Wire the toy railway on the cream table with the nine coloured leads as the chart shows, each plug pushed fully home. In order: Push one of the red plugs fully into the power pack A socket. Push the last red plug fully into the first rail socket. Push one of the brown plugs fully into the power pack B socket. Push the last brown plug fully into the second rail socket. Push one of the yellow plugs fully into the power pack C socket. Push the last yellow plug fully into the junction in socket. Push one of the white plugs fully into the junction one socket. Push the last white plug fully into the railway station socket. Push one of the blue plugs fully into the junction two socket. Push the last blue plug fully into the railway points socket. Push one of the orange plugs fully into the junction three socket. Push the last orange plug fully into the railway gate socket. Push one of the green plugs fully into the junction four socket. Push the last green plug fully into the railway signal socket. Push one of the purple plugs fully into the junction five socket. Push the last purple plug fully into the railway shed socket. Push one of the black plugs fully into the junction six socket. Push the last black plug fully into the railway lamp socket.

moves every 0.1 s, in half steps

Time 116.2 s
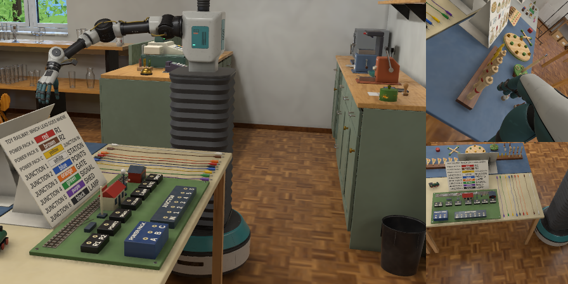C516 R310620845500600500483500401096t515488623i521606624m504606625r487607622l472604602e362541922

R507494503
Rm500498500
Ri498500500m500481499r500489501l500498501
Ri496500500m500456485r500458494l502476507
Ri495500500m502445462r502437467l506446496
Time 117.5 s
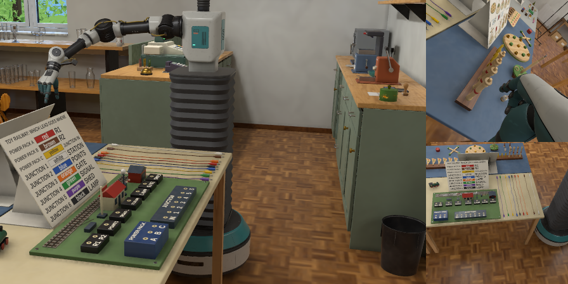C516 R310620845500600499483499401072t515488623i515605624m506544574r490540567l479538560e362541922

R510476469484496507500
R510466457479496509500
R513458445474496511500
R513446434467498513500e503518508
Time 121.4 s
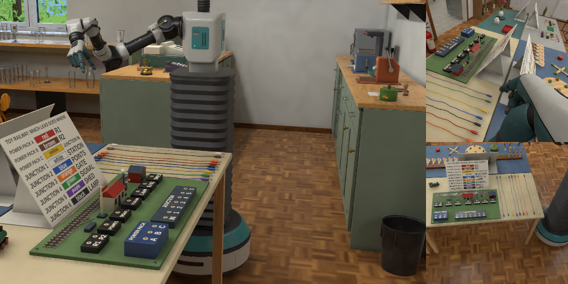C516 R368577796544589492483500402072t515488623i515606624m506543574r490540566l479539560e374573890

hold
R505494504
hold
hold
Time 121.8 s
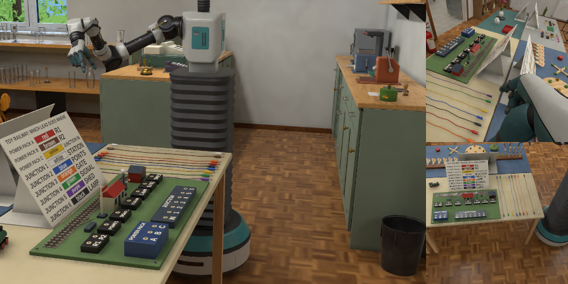C516 R368576796544589492483500402072t515488623i515606624m506543574r490540566l479539560e373573890

R502496501
B501504500
B502510500
B503519499
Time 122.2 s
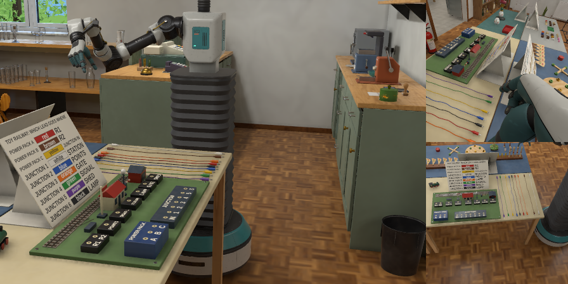C516 R370576795545589492483500402072t515488623i515606624m506543574r490540566l479539560e375573889

B504528499
B506537499
B507543499
B508550499
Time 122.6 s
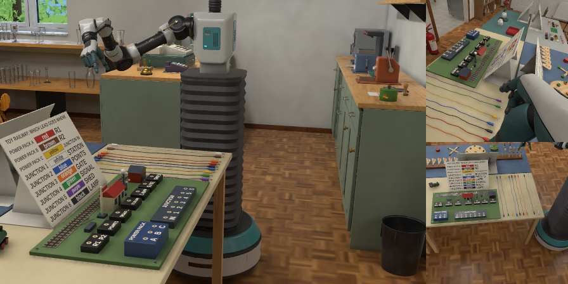C516 R385576790544589492482500402072t515488623i515606624m506543574r490540566l479539560e389573885

B509556499
B511563499
B511567498
B511570498
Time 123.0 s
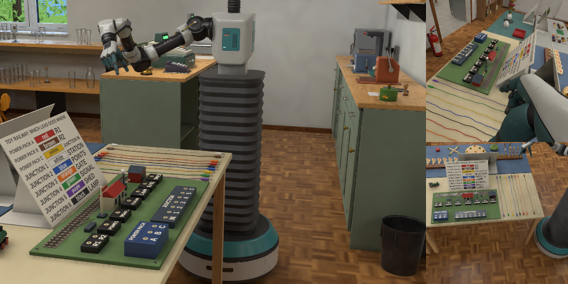C516 R409576782544589492482500402072t515488623i515606624m506543574r490540566l479539560e412573877

B512573498
B512573499
B512575498
B512575498
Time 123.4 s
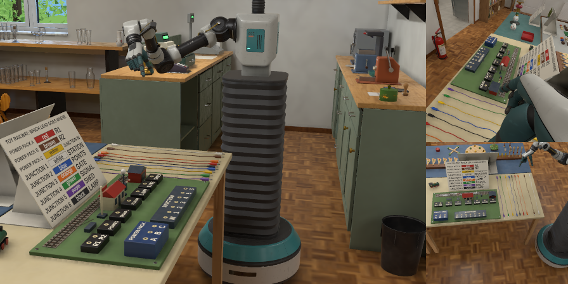C516 R437576773544589491481500402072t515488623i515606624m506543574r490540566l479539560e441573868

B512573498
B512570499
B511567499
B510562499
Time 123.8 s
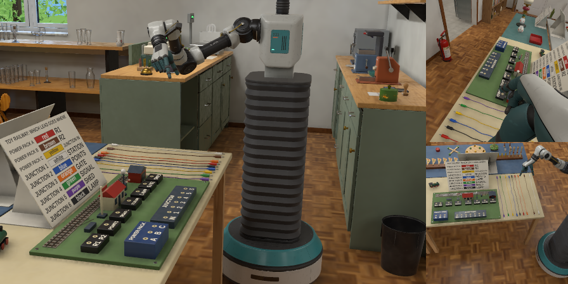C516 R464576763544589491481500402072t515488623i515606624m506543574r490540566l479539560e468573859

B509557498
B508549499
B507543499
B506535499
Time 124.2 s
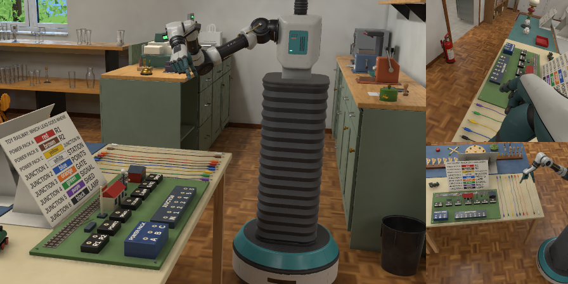C516 R483576757544589491481500402072t515488623i515606624m506543574r490540566l479539560e488573852

B505528499
B503519500
B502511500
hold
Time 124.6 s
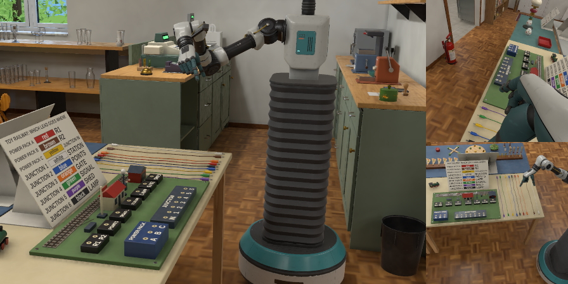C516 R489576754544589491481500402072t515488623i515606624m506543574r490540566l479539560e496573849

hold
hold
hold
hold
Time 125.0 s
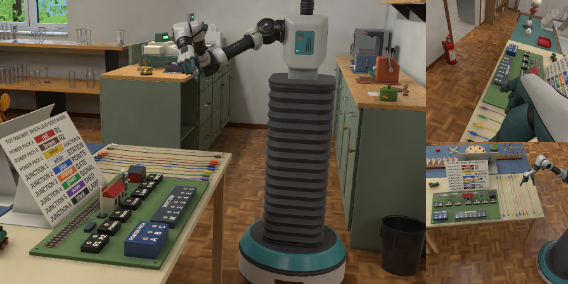C516 R488576755544589491481500402072t515488623i515606624m506543574r490540566l479539560e496573849

R506496500
R504506501e497506503
R501520503e497520503
R501538503e495536502
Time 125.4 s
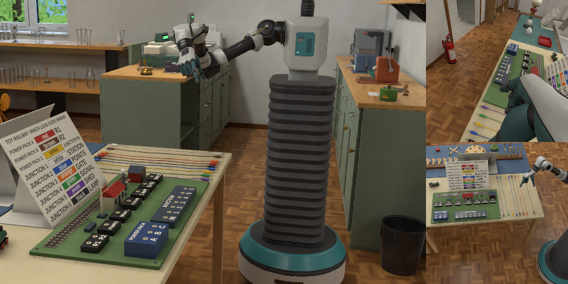C516 R489580755544589491481500402072t515488623i515606624m506543574r490540566l479539560e496575849

R500548500e494546504
R502556501e495548507
R504550501500500500500e493546506
R504544501e493542506
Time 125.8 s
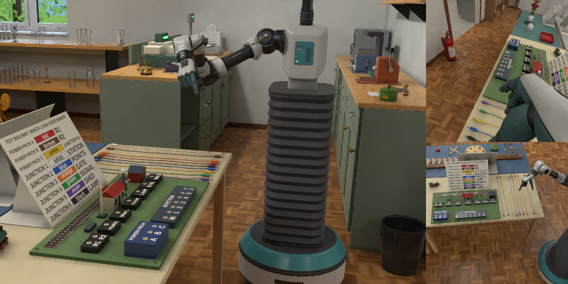C516 R489591755544589492481500402072t515488623i515606624m506543574r490540566l479539560e495585850

R504540501e492540503
R502540501e492538505
R502538501e492536505
R504536501e491534507
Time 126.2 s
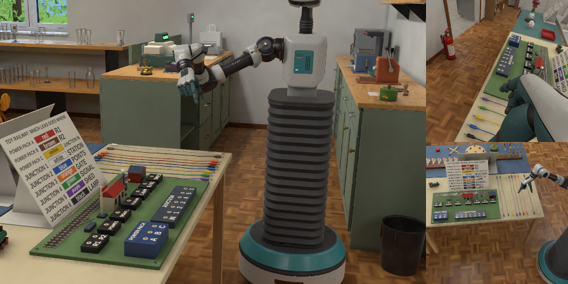C516 R489600754544589491481500402072t515488623i515606624m506543574r490540566l479539560e494593851

R503532503e488532508
R503520503e487526506
hold
hold
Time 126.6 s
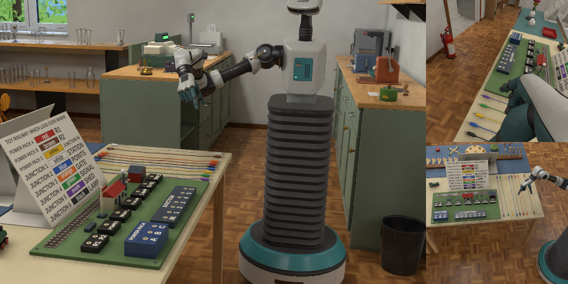C516 R489604755544589491481500402072t515488623i515606624m506543574r490540566l479539560e492599852

hold
hold
hold
R501502503t500501500i500499500
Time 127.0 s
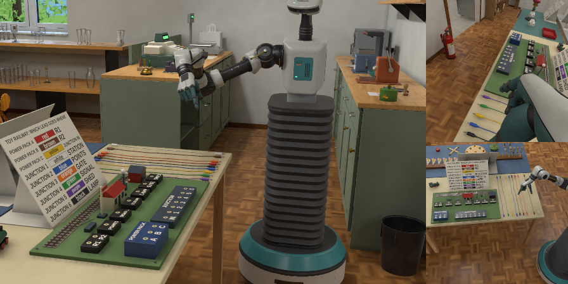C516 R489604755544589491481500402072t515488623i515605624m506543574r490540566l479539560e492598852

R501506503t500506502i500494502r500500499l500500499
R502510505t500504501i500496501r500500499
R502514507499500502500t500510503i500489503
R502516507t500519503i500481503m501500497r500500497l500501498
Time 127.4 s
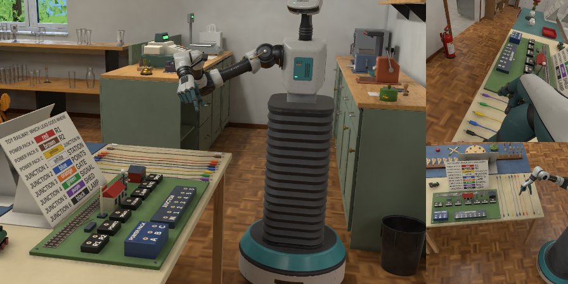C516 R489607755544589491481500402062t515494625i516597626m506543574r490540566l479539559e491598854

R502518507t500504500i500500499m501500500r500500501l500500501
R503518508m500500501l500500501
R502518507t500499498i500506497
R502516505t500500499i500500498
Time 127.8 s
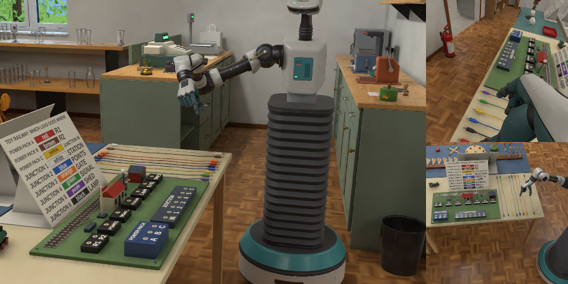C516 R488611757544590491481500402051t515501625i516591627m506543574r490540566l479539560e491598858

R502518507501500503500t500507499
R502516507t500503500i500495499
R502516507t500504500i500493500
R502516507t500505500i500497500
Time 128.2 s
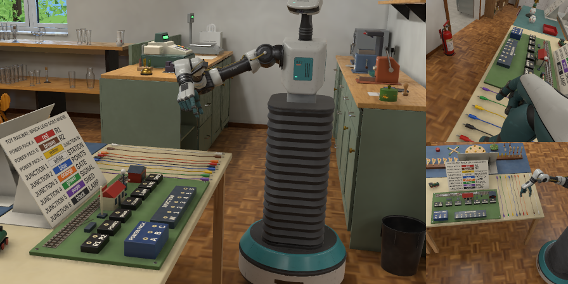C516 R488615758543590492481500402043t515506625i516584626m506543574r490540566l478539560e491598860

R502518507t500510500i500496500
R502518507i499497500
R502516507t500508500i500491500
R502516507499500502500i500495499m500500499r500500499
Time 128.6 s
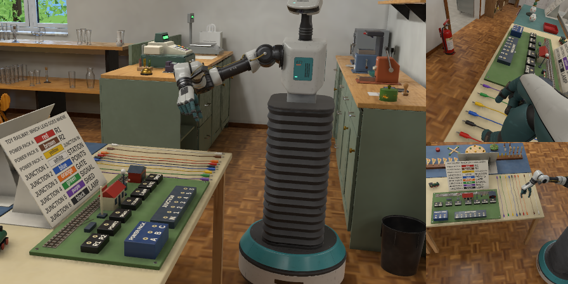C516 R488619759543590492481500402032t515515625i515580626m506543574r490540566l478539560e490597863

R502516507t500513498i501486498m500500497r500500497l501500497
R502518507t500503500i500495500m500500501r499500500l501500500
R502516505t500502500i500497500m500500501r500500501l500500501
R502516505t499501501i499498501
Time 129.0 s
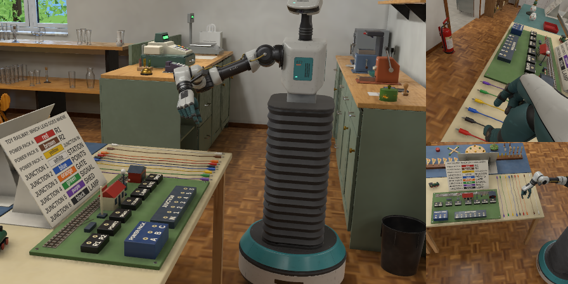C516 R488623760542590491481500402021t515522624i516572625m506543574r490540566l479539559e490597865

R502514505501500503500t500503500i500496500
R500510504t500504500i500496500
R501506503t500505500i500496500
R501502503t500508498i500492498m500500499r500500499l500500499
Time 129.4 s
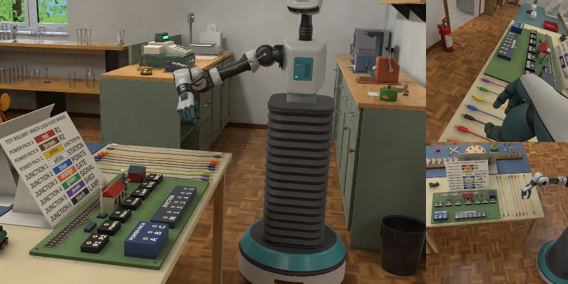C516 R488626761541591492481500402013t515527624i516567625m506543574r490540566l478539560e490598866

Rt500502500i500498500m500500501r499500500l501500500
Rt501507498i501492498m500500499r500500499l501500499
Rt500497501i500503501m500500501r500500501l501500500
R504500501t500505499i500494499m500500499r500500499l500500499
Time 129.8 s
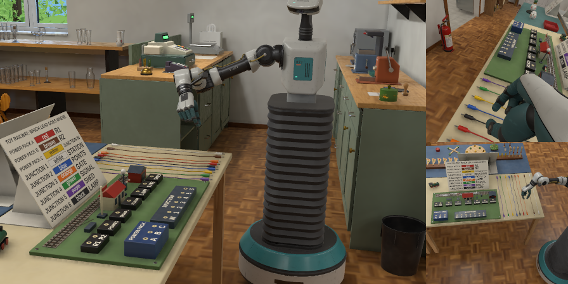C516 R488626761541591492481500402008t515531624i516563625m506543574r490540566l479539559e490598866

R513516501t500497501i499504501m500500501r500500501l500500501
R522534498t500498501
R533556493
R540572492
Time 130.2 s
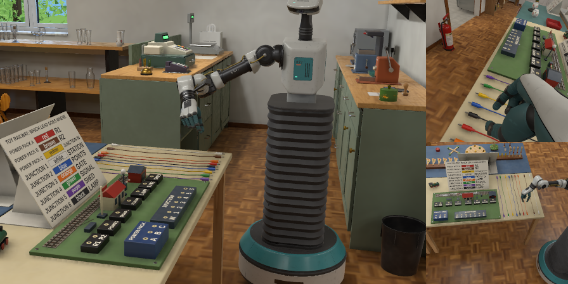C516 R492635760541591492481500402010t515529624i515565625m506543574r490540567l479539560e493603866

R547584490
R547586490
R544582491
R539574494
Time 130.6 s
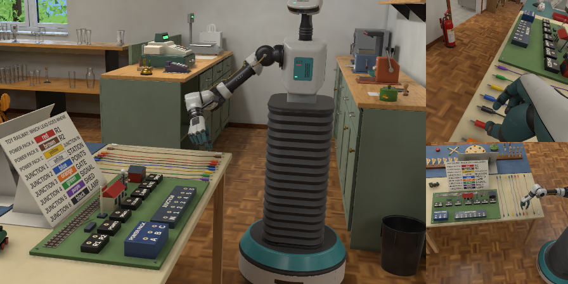C516 R501653758542591492481500402011t515529625i515565625m506543574r490540567l479539560e504619863

R529560496
R518550498
R509540499
R506534500
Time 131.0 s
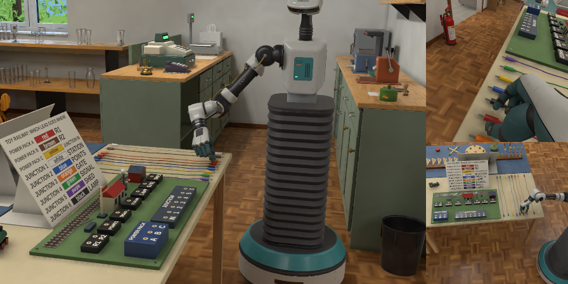C516 R504663757541591492481500402011t515529625i515565625m506543574r490540567l479539560e512627862

R502518501
hold
hold
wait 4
R502498501
